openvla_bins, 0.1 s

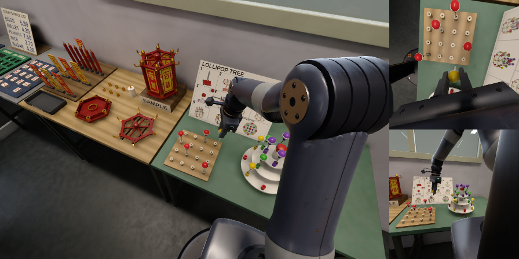R 109 10 727, -17 60 78, -1 -79 61, 25. Base. Camera 757, 0 -61 -80

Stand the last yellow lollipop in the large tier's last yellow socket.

149 120 128 128 125 124 44 128 128 128
